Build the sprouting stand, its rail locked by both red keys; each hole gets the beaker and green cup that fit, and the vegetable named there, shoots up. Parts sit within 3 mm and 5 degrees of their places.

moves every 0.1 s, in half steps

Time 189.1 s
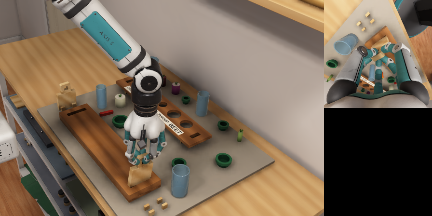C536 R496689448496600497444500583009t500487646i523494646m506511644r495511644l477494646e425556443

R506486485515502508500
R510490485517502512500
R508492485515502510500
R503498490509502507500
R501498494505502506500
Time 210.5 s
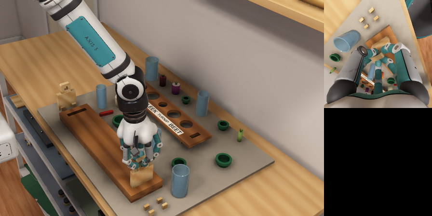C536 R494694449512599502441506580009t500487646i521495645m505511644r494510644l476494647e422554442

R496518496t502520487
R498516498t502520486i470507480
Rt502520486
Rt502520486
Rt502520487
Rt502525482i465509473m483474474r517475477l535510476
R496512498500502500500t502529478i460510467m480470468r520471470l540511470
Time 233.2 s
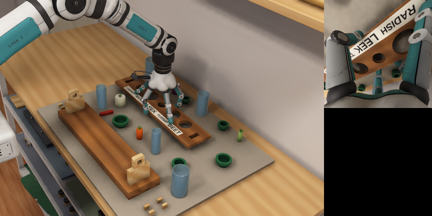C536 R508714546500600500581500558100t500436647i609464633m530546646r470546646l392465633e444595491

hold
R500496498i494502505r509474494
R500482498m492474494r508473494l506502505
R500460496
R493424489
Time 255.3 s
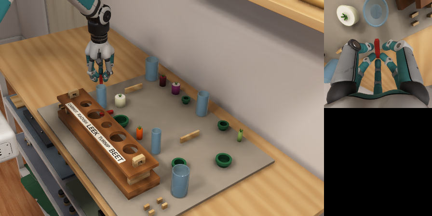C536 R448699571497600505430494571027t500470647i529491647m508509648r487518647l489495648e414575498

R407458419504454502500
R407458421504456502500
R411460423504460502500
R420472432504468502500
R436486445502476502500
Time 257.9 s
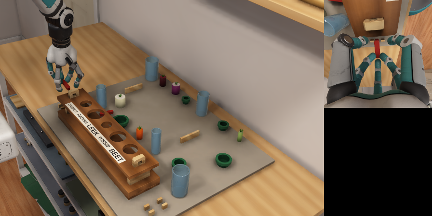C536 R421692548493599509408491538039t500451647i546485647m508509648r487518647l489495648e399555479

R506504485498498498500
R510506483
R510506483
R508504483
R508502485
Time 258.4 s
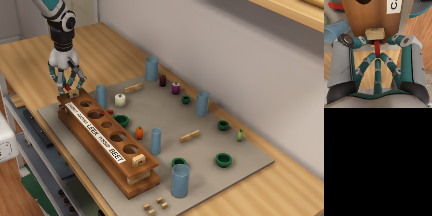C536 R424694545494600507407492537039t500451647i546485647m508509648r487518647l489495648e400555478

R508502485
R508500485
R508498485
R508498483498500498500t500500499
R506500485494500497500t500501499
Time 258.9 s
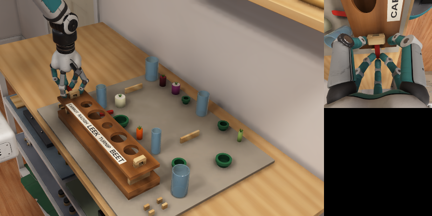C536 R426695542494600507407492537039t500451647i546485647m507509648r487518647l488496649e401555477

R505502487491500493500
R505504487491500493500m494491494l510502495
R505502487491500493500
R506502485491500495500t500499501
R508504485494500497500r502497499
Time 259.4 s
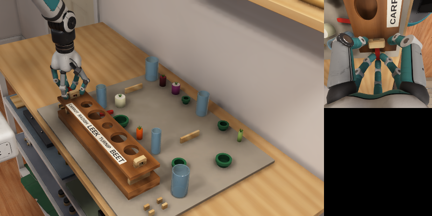C536 R428695540500600500407500537041t500451646i546485647m507510648r485521648l487497649e400556479

R506502485t500500502r504494498
Rt500500501r507490496
Rr508488494
Rt500500499r508488494l510503495
hold
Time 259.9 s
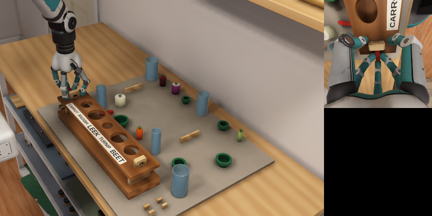C536 R428696539501600499407501537042t500451647i546485647m507509648r485521648l488496649e400556479

hold
Rm504505501r497504501l494498501
Rr495507500
Rm504505500r496506499
Rm504505500r496505499l494497500
Rm504505500r500501500l494495500
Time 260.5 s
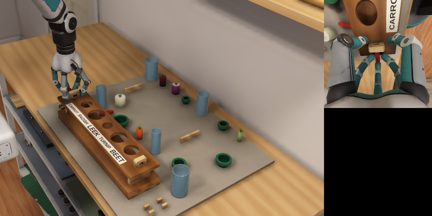C536 R429696538501600498407501537051t500451647i546485647m511513648r481527647l484496649e400556478

Rm504506500r501498501l495495500
Rm505507501r502497501l495495500
Rr502497500l492496501
Rl490497502
Rm503504501l486498504
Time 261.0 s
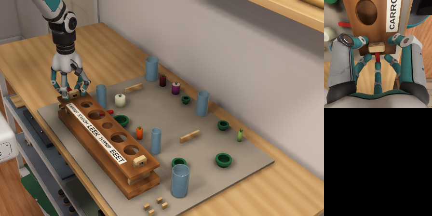C536 R429696538501600498407501537055t500451647i546485647m516520648r482526648l477490648e400556479

Rm503505501l486501504
R500500498m501502501r502498500l489503503
Rm499500500r503496499l493505502
R500498500496500496500m499498500r504495499l497505502
R498496500491500495500r504494498l502505501
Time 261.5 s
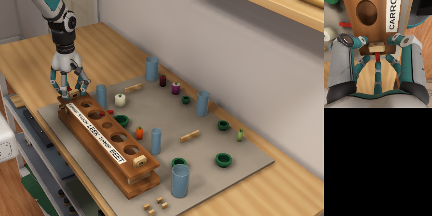C536 R429695538502600497407503537057t500451647i546485647m518523649r482525649l470493650e400556479

R496492502485498492500r503493498l506502501
R494488503478496486500r502494497l506498499
R494484503476496482500r501495497l503496499
R496484502474496481500r500498498
R496486502472496479500r499502499
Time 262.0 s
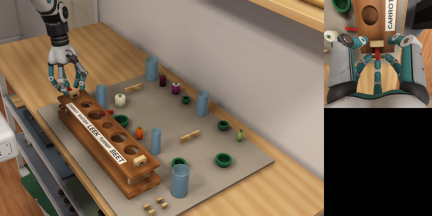C536 R428692539516596478408522532053t500451647i546485647m517522649r484520646l475492650e397558485

R496488504470496479500r498506501
R494486505472496481500r498507502
R494484505474498481500m500501499r498504501l497499499
R496486502476498484500m500502498l495498499
R498490500481498488500m501503498l494498499
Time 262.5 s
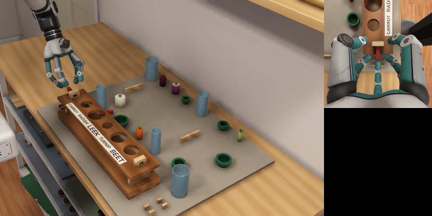C536 R427688540533583455413545520057t500451647i546485647m517522648r481526647l473491649e393566496

R505494491487498491500r500500499l497499498
R508498483l500500498
R506506485
R503512494500500500500
Rl500500499
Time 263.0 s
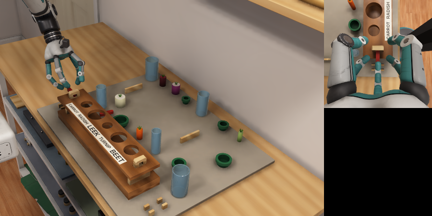C536 R429689538537579451415550516058t500451647i546485647m518525647r482525646l471490647e393568498

Rr498502501
R494494503r496504502
R491490509r494506503
R485498514r494506503
R484510516r499501500
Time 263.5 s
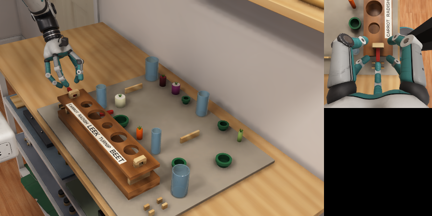C536 R427689541537579450415550516062t500451647i546485647m518525647r478529648l471490646e392568499

R487514513r502498499
R491512509r504496498
R496508500
hold
hold
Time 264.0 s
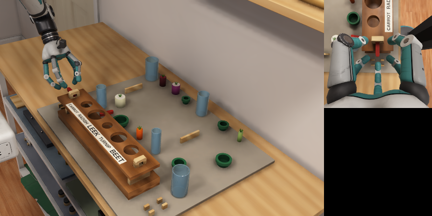C536 R425692543537579450415550516059t500451647i546485647m518525647r481527647l471490646e391571502

hold
Rr504494501
Rr504495501
Rr504495501
Rr505493499
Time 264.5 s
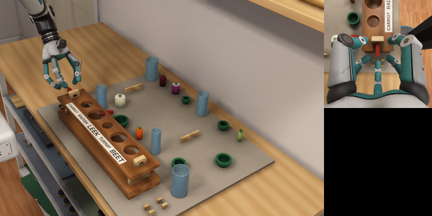C536 R425692543537579450415550516055t500451647i546485647m518525647r484522648l471490646e391571502

hold
hold
hold
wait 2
R503498494
R507500491
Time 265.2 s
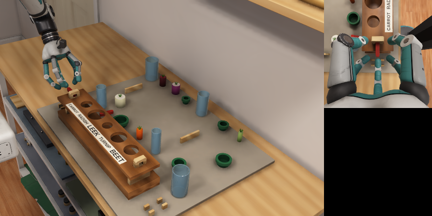C536 R425692543537579450415550516051t500451647i546485647m518525647r488517647l471490646e392571502

R509500489
R509500487
R507498487
R506500485
R508500483r503496499
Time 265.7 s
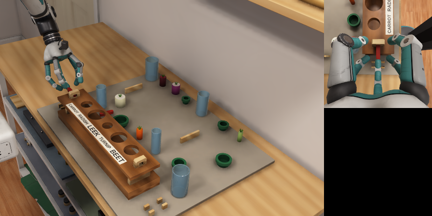C536 R427692541537579451415550517054t500451647i546485647m518525647r486520648l471490646e392570500

R510500481r506492497
R510500481r507490495
R510500481r508488494
R510500481
R508498483
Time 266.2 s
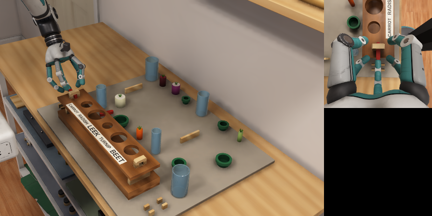C536 R429692539536579451415549517054t500451647i546485647m518525647r485520648l471490646e393569499

hold
hold
R503500490
Rr507490495
Rr507490495
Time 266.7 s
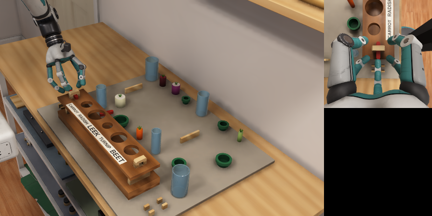C536 R429692538536579451415549517053t500451647i546485647m518525647r486518647l471490646e394568499

Rr507490494
Rr507490494
Rr507490494
hold
hold
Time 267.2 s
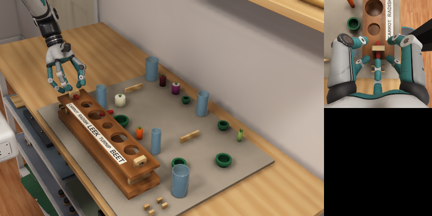C536 R429692538537579451415550517050t500451647i546485647m518525647r488514645l471490646e394568499

hold
hold
hold
hold
R503498492
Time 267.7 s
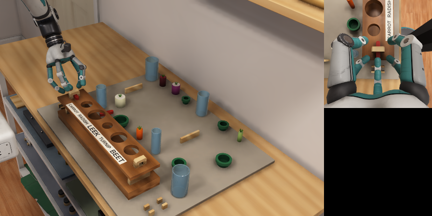C536 R430692537537579451415550516045t500451647i546485647m518525647r493509642l471490646e394568499

R503496492
hold
hold
hold
hold
hold
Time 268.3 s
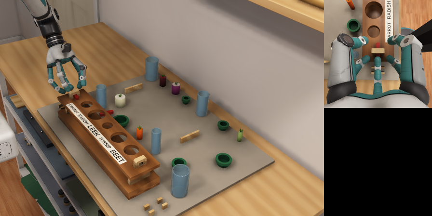C536 R430692537537579450415550516044t500451647i546485647m518525647r494507641l471490646e394568498

R500486498
R500474498
R500472496
R500476496
hold
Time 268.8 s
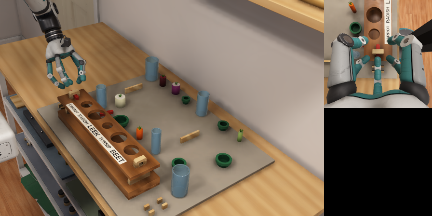C536 R430686536537579451415550516044t500451647i546485647m518525647r494507641l471490646e393566496

R500494498
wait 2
Rr500502502
Rr496507505
Rr495508505
Rr495507504
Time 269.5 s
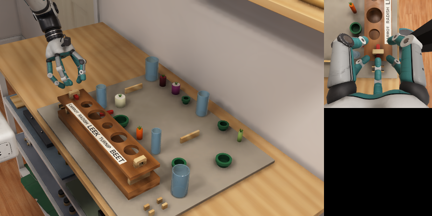C536 R430686537537579450415550516048t500451647i546485647m518525647r490513645l471490646e393566496

hold
hold
hold
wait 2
R502484500t500503500i496501500m504506500r489516500l492498500
R511474505504500504500t500507500i495501500
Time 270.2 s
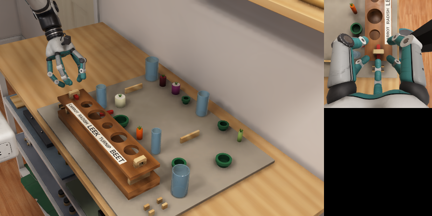C536 R431684537536579451415550516056t500452647i545486647m520527647r485521647l468490646e393565495

R536484516522500516500l493498500
R561502528541502530500t500505500i495502500
R574514534552504537500t500505500i495502500
R576520538556504538500t500502499i496501499m498498498r501497499l504501499
R568526535550504533500t500507498i490503497m493491496r507490497l511503497
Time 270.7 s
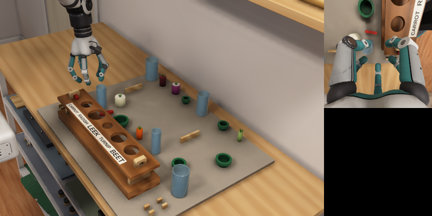C536 R447688547508599487406512532060t500460646i538488646m521530646r478530646l465489646e404561486

R555530528537504524500t500501500i498500500m500500499r500499500l501500500
R532530517522502514500m502503501r498503501l497499501
R513524505
R502514498
Ri501500500
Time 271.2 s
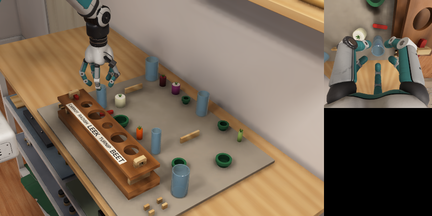C536 R453694551499600500406499534061t500461646i536488647m522531646r477531647l464488647e412564486

Rm501501500
hold
Rt500501500i498501500m499499500r501498500l502501500
R500508496t500504500i496502500m497496500r503496500l505502500
R500516496
R500520496500500498500t500504500i495501500m497496500r503496500l505501500
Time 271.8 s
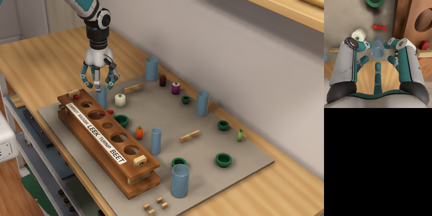C536 R453697551500600500406500534054t500465646i533489646m520528646r480528647l468490647e413565487

R500520496t500504500i495501500m497496500r503496500l505501500
R500518496t500504500i495501500m497496500r503496500l505501500
R500512496t500504500i495502500m497496500r503496500l505502500
R500506498t500504500i495502500m497496500r503496500l505502500
Rt500504500i495502500m497496500r503496500l505502500
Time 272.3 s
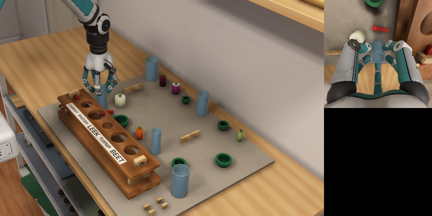C536 R453701551500600500406500534041t500471646i527491647m516523647r483522647l474492647e414567489

Rt500504500i495502500m497496500r503496500l505502500
Rt500504500i495502500m497496500r503496500l505502500
R500498496t500504501i499500500m500499500r502498500l501500500
Rt500504500i500500499r501500499
R500496498t500501499i495502498m497496498r503496498l505502498
R500484502t500504498i490503496m494492496r506492496l511504496
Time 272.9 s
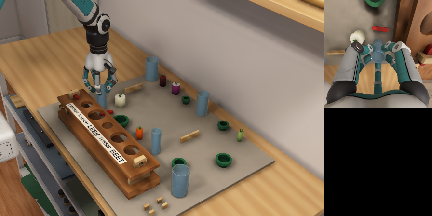C536 R453701551500600500406500534035t500475647i525492647m515521647r485521647l476492647e414567489

R500470514t500507496i485505494m491488494r508488494l515505493
R503468550t500508496m491488494r508488494
R507476586i486505493m492489494
R508492596
R507502582
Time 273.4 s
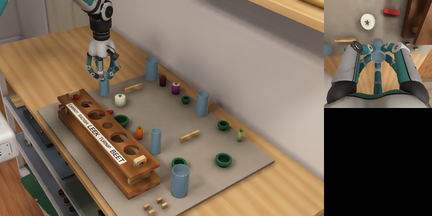C536 R455695567500600500406501534033t500475646i524492647m514520647r486519647l478492647e414572495

R503514548i486504494
R500520516
R500512500
hold
hold
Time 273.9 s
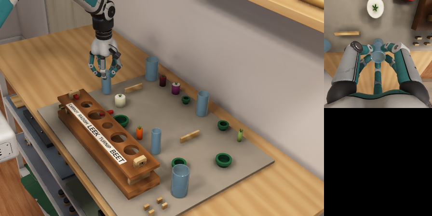C536 R455699574500600500406500534033t500475646i524492647m514520647r486519647l478492647e415578500

R500498498
R500502498
R500504498
R500506496
R500506496
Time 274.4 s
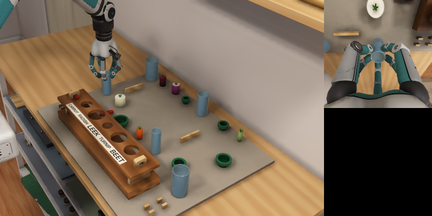C536 R455700574500600500406500534033t500475646i524492647m514520647r486519647l478492647e415578500

R500506496
R500506498
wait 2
R500500496t500506497i489503495m494492495r506492495l510504495
R500498496t500502500i496501499m498497499r502497499l504501499
Rt500499500i501500500m500501500r500501500l499500500
hold
Ri501500500m500501500r500501500
Rt500499500m501500500r499500500l499500500
Rt500497500i503499500m502502500r498502500l497499500
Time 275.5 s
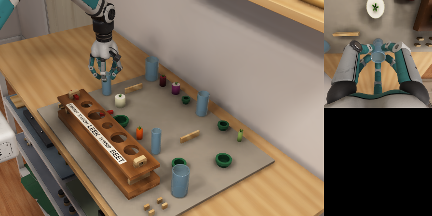C536 R455701574500600500406500534037t500473646i526492647m516521647r485521647l476492648e416579501

Rt500492500i507497499m505506499r495507499l491497499
Rt500493500
Rt500496500i504498499l495498499
R498496498t500501500i498501500m499499500r501499500l501501500
R498484498i497501499m498498499r502497499l503501499
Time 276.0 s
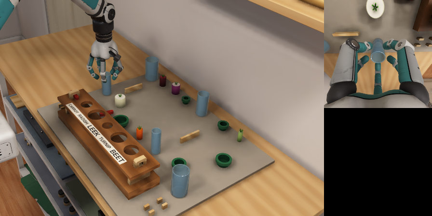C536 R455701574500600500406500534049t500467646i530490646m519526646r481526646l469490647e415579501

R500470498t500509497i487505495m492489495r509488495l514505495
R501450492500506500500t500501500i499501500m500499500r501499500l501500500
R502434482500514500500t500504498i494502498m497496498r503496498l506502498
R506458465500536502500t500511496i486504494m492489494r508489494l513504494
R511498449500560504500t500498501i503499501m502503501r498502501l498499501
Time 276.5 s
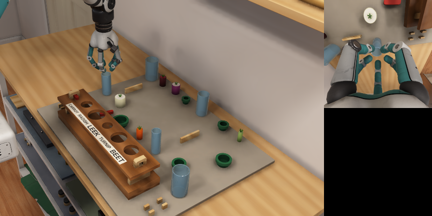C536 R456690569500600500415500552026t500477643i518494642m512516642r488516642l481494642e414572495

R510524445498572504500t500496502i507498503m503505503r496506503l493498503
R509526449498574502500r493509505l489497505
R509522451498574502500
R509522451498574504500t500499501l498499501
R509522451498574504500
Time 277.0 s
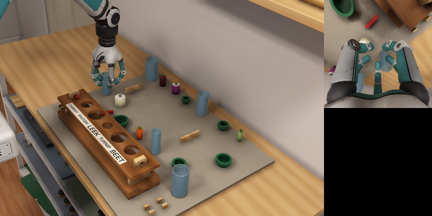C536 R459697556496600500469499595043t500470646i528491646m517524646r482524646l472491647e417570491

R507522451496574504500
R509524449496574504500
R508528447496572504500
R509536453496558502500
R506544461498540500500
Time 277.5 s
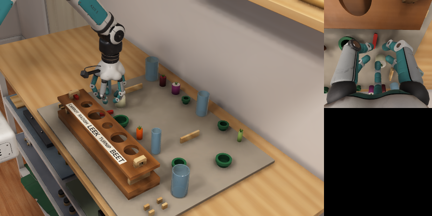C536 R461706543493600500531502595044t500470647i528491646m517524646r482524646l472491647e421570487

R503540475498520500500
R501530488
R500516496500500500500
hold
hold
Rm497496500r500501500l505502500
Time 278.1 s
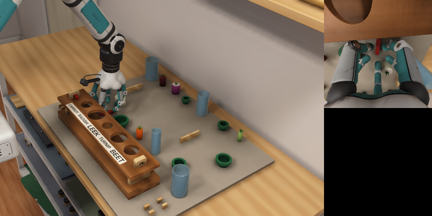C536 R461712541493600500536503593044t500470647i528491646m517524646r482524646l472491647e423572489

hold
hold
Rm499498500
hold
hold
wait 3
